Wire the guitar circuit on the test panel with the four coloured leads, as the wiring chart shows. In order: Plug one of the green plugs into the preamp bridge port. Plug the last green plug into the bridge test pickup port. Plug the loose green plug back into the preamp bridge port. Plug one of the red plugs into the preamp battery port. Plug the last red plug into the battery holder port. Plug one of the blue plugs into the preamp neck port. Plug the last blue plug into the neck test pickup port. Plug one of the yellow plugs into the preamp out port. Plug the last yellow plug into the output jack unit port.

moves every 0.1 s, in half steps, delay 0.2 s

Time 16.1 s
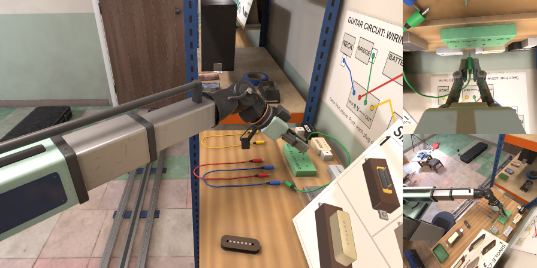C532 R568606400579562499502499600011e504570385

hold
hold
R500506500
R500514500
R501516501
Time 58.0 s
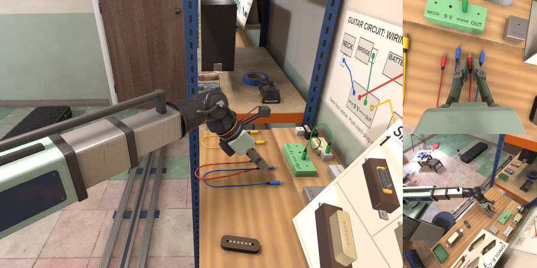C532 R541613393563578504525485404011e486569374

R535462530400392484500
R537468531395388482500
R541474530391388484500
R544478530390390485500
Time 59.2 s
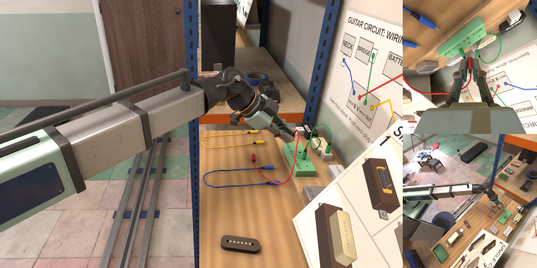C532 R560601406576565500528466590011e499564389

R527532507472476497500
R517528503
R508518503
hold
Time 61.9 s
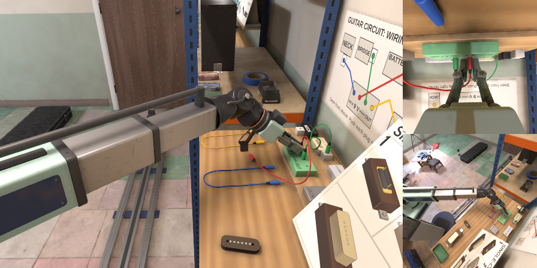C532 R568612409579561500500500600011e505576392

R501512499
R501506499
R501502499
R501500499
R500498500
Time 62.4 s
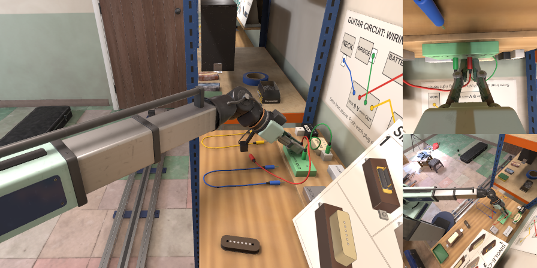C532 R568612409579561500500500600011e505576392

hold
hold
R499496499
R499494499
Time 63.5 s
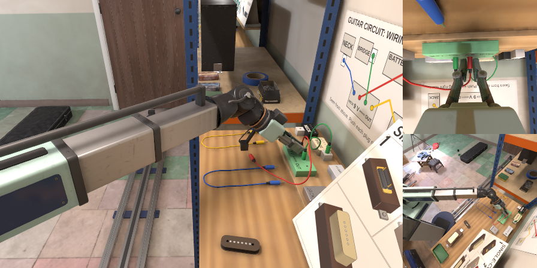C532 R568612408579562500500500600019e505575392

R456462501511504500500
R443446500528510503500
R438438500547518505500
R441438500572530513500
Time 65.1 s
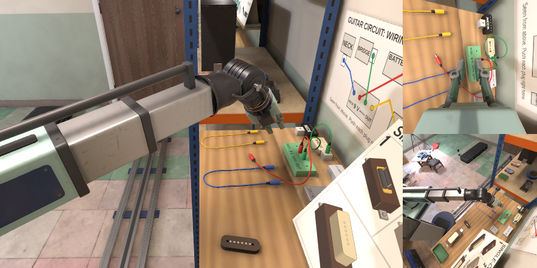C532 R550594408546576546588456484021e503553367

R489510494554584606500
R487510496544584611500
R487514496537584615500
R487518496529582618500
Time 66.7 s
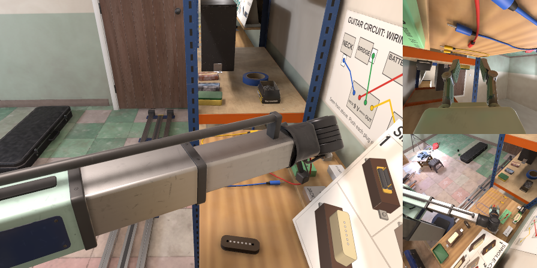C532 R542610405464560571414509449044e539575354

hold
hold
hold
R497506506500508500474
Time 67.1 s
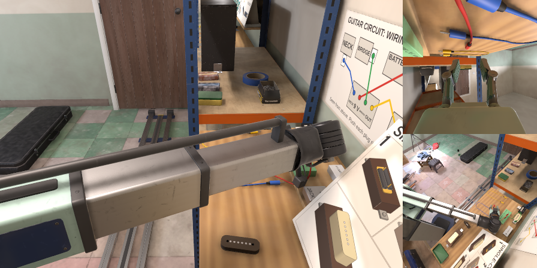C532 R542611405461559571413500452044e541576354

R493512513501518501500
R487522521501530501500
R484530527503540500500
R484536524503540500500
R486536520503534500500
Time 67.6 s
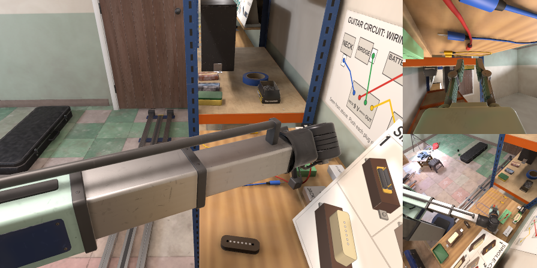C532 R541613406466558574409500458018e537578354

R491530514
R496524507
R499520504
R500516500500502500500
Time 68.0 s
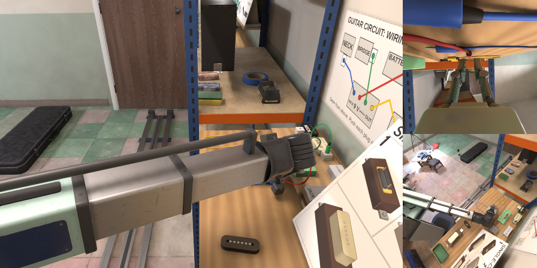C532 R538618410480557580403500476018e527583353

R500512500
hold
R500504500
hold
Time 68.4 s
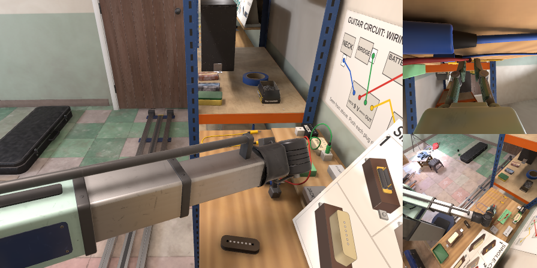C532 R538621410482557580402500478018e526586354

R500500500500500500482
R500500500
hold
hold
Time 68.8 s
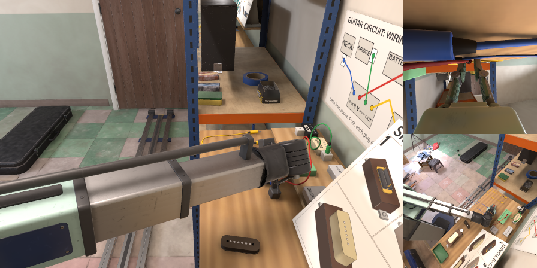C532 R538622410482557580402500478018e526586354

hold
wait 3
R500490500500500494500
R501476499500500489500
R504456496500500472500
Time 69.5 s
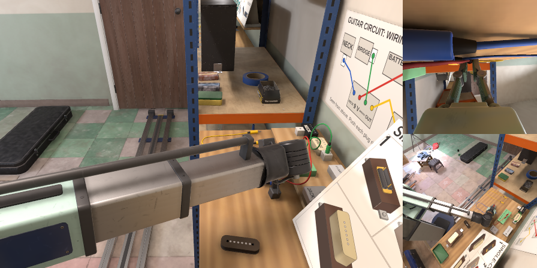C532 R538622410482557580402500478011e526586354

R509440492499498456500
R519430479493496431500
R529424466487494407500
R541428448470488387500
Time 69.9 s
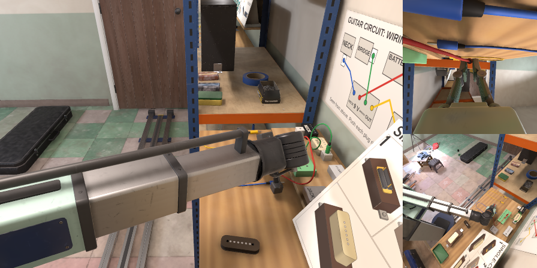C532 R539616410489559580403512478011e523580353

R550432434451484377500
R556438425430476378500
R559440420415472388500
R563442418400466404500
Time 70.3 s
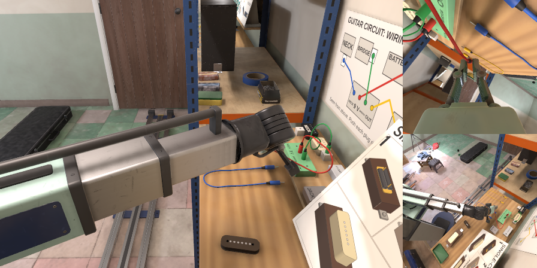C532 R545605403520567571425557467011e511567350

R566444418392464421500
R577452424392464444500
R588464430400466464500
R607478443414472481500
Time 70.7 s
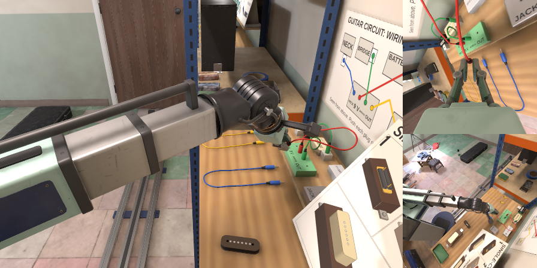C532 R554596390551575542470561426011e504555354

R619494453429476491500
R619512464445482498500
R611528473459486501500
R588546481473490501500
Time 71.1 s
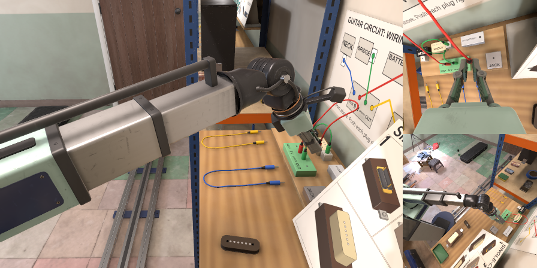C532 R569591380559580512492521402011e514549360

R564558488483494503500
R540564495
R523562497496498501500
R513550499
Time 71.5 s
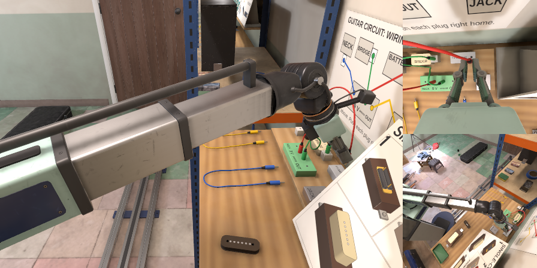C532 R584597377557582501499502400011e530553364

R507536499
R504522499
hold
hold
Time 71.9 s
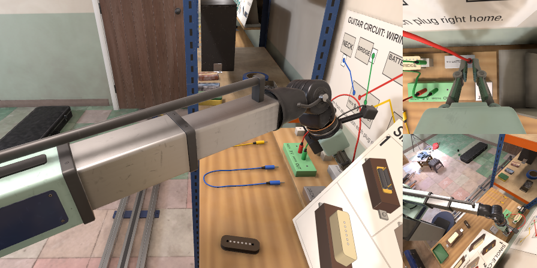C532 R587606376557582500500500400011e533560364

R500502500
hold
hold
hold
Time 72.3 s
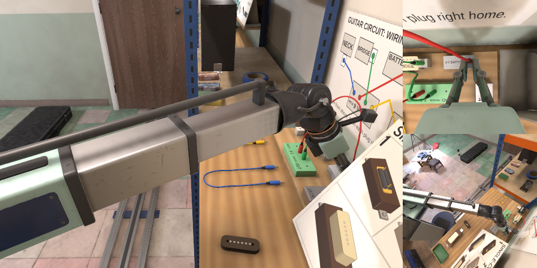C532 R588607376557582500500500400011e533562364

R500506500
R500512500
R500514500
R500514500
R500512500
R500512500
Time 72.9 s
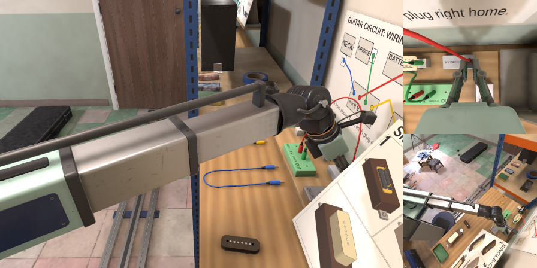C532 R588609376557582500500500400011e533563364

hold
R500506500
hold
R500504500500500500500
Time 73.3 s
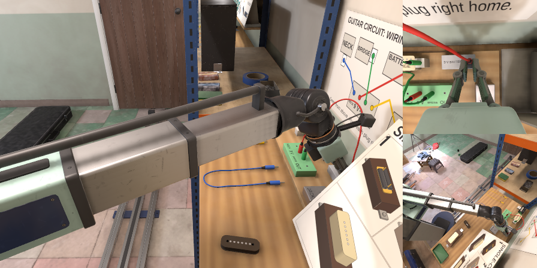C532 R588610376557582500500500400011e533564364

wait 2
R500508500
R500512500
R500516500
R500518500
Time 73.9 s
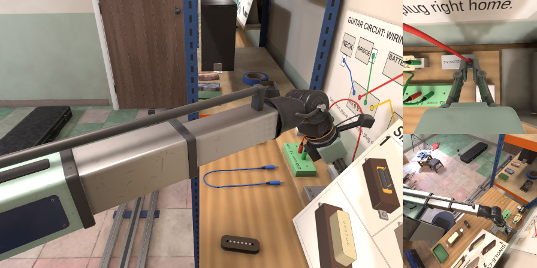C532 R588611376558582500500500400011e533565364

R500522500
R500520500
R500518500
R500516500
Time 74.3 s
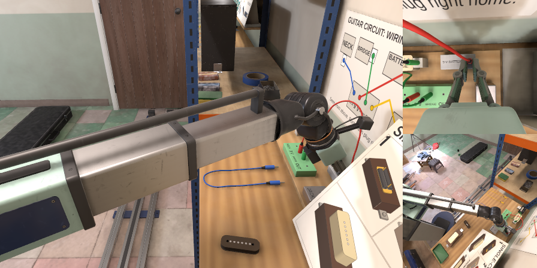C532 R588612376558581500500500400011e533566364

R500512500
R501506501
R501500501
R500498500
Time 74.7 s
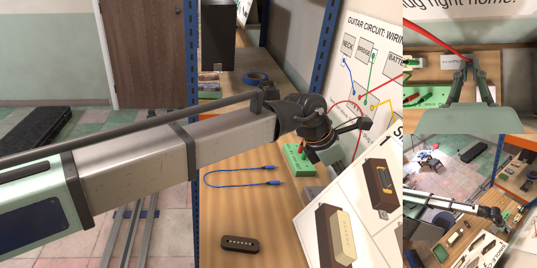C532 R588612376559581500500500400011e533567364

R500496500
hold
hold
hold
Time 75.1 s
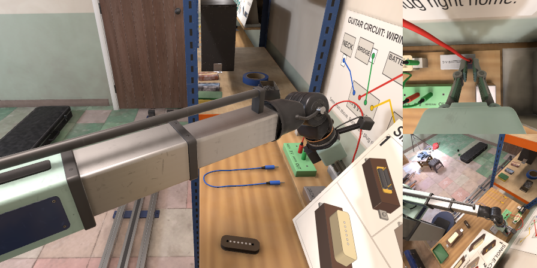C532 R588612376557582500500500400011e533566364

R500498500500500500514
R499498501500500500510
R494494500
R489486500
R475474500
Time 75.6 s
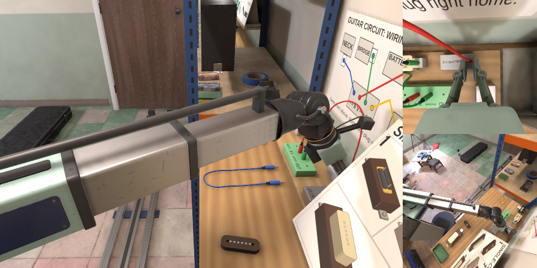C532 R588612376557582500500500400018e533565364

R458462500
R434454501
R411450501500500500497
R388450501500500500507
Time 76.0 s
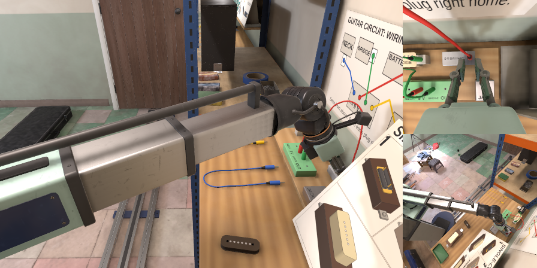C532 R584608376557582500500500400021e530562364

R373454499
R364462499
R367468502
R385486503499500499500
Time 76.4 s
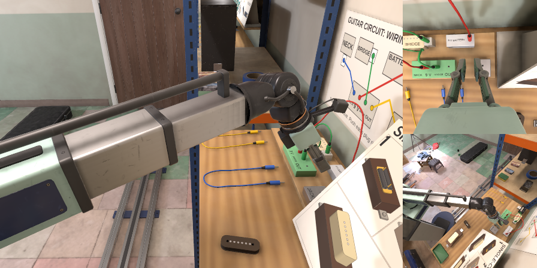C532 R568601376557582500500500400018e515556363

R409506511500498497500
R442530515500498497500
R469550522500496497500
R488566525501496496500
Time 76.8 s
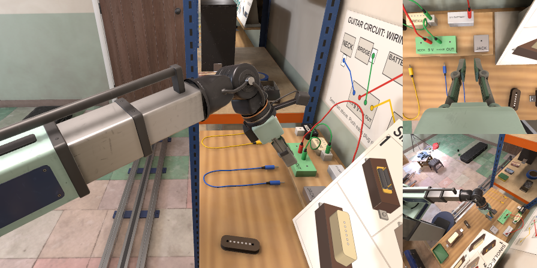C532 R549597377558582500500500400018e496554362

R500574528500496494500
R503570525500496494500
R504564524
R503550517500498497500
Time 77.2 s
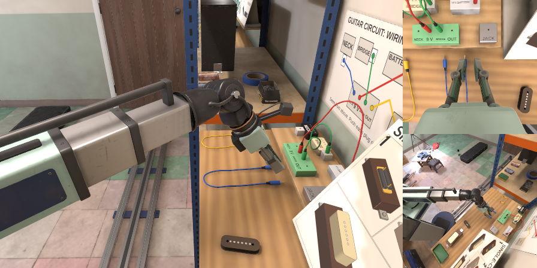C532 R546606381560580502502500400018e492562365

R504534513
R501522507
R501510504500498500500
R500504503
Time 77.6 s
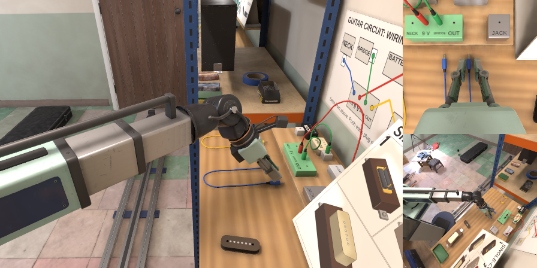C532 R546615384561579502503500400018e492570367

hold
hold
R500504500
R499508501
R499510501
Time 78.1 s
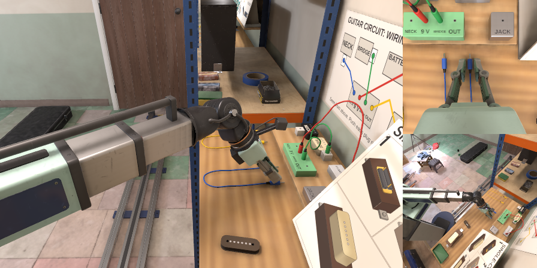C532 R546616384561579503504500400018e492571367

R497512503
R499512501
R499514501
R500514500
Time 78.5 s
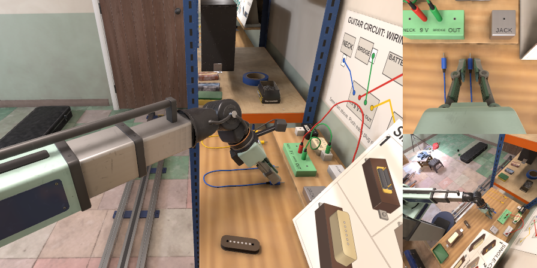C532 R546618385561579503504500400018e492572368

R500516500
R500514500
R501510501
R501506501
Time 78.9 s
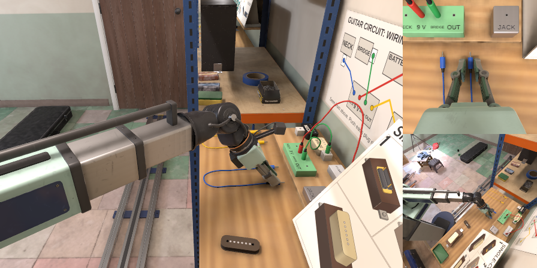C532 R546620385561579502504500400018e492574368

hold
R500502500500500500482
hold
hold
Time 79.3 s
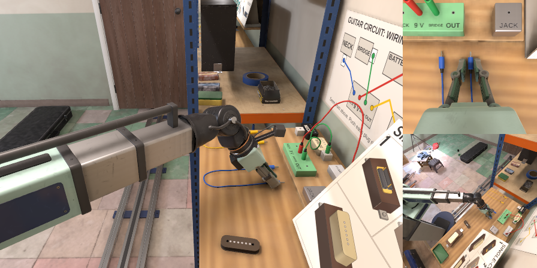C532 R546621385561579503504500400018e492575368

hold
hold
hold
R500488500496496499500
R499476501492490497500
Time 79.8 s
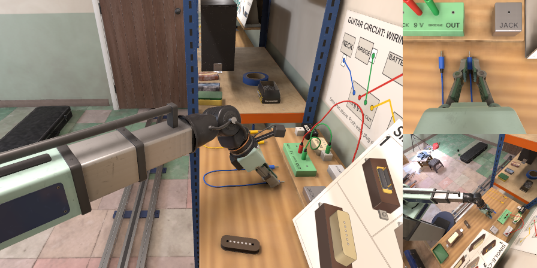C532 R546621385561579503504500400011e492575368

R500456503480476497500
R503442509469460494500
R508432517451440493500
R513432527435422488500
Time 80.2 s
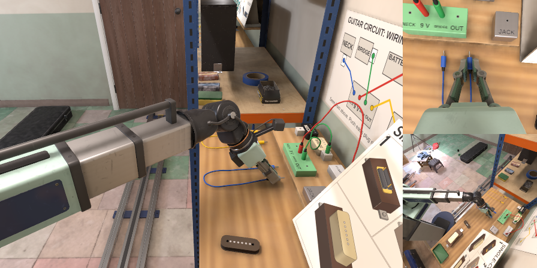C532 R546617385562578502512494401011e491573368

R517438540419408487500
R521450550408396487500
R524458555400390486500
R525464560395388485500
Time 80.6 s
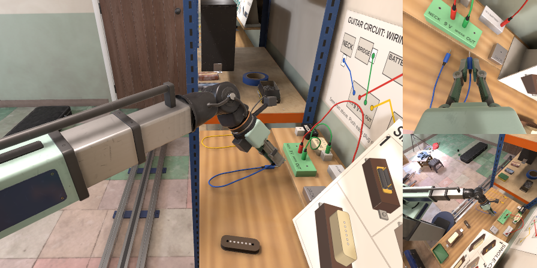C532 R548607390566575502549459423011e492565371

R528470560393388485500
R531476560390390485500
R536484560387392485500
R541490561386394484500
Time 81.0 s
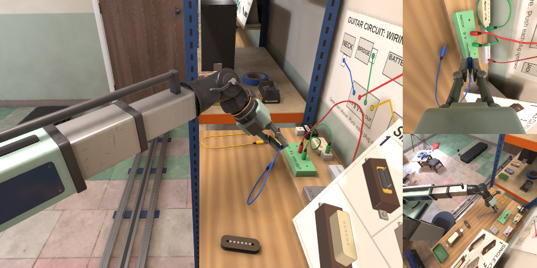C532 R552601399570571501571430496011e494562380

R545494560384396485500
R546498558386400486500
R545508554393410488500
R542518548405422489500
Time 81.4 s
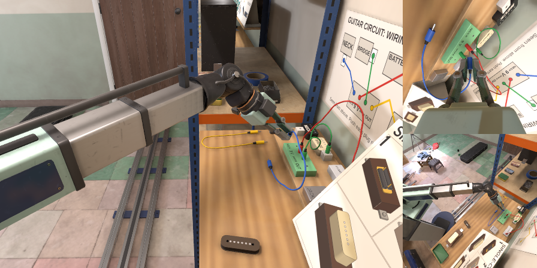C532 R559599408575566501545448572011e497562390

R538528536428442492500
R531534523449460494500
R524532513472478497500
R516526507
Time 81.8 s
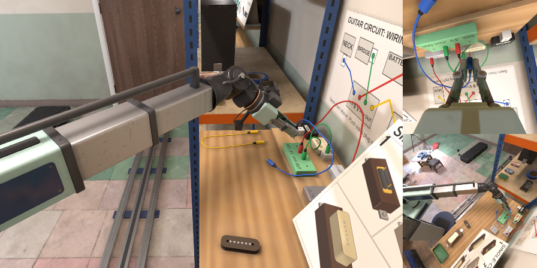C532 R565602416578562500507491599011e502566398

R508518503494496500500
hold
R501504499
hold
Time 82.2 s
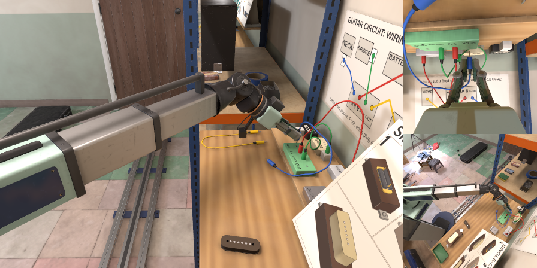C532 R568606417579561500500500600011e505571399

hold
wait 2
R500506500
R501510499
R501514499
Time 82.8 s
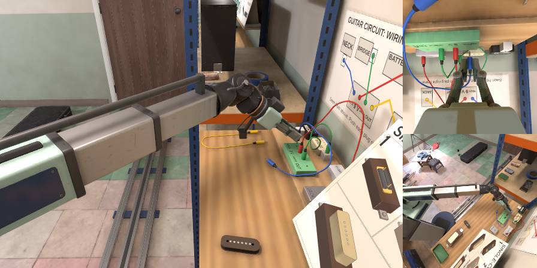C532 R568607417579561500500500600011e505571399

R501514499
R500514500
R500512500
hold
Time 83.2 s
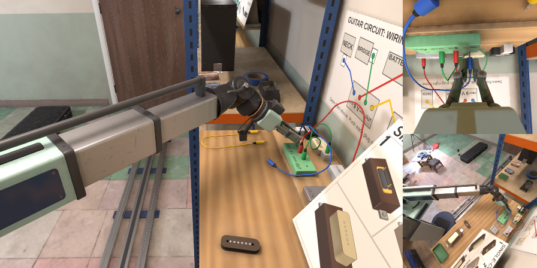C532 R568609416579561500500500600011e505573399

R500508500
hold
hold
hold
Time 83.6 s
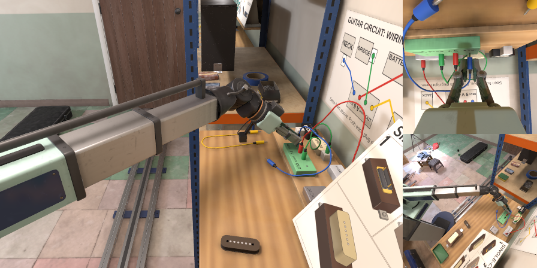C532 R568610417579561500500499600011e505574399

R500508500
R500512500
R500518500
R500518500
R500520500
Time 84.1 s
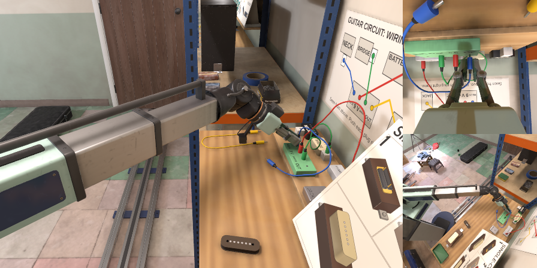C532 R568611417579561500500500600011e505575399

R500522500
R501518499
hold
R501510499
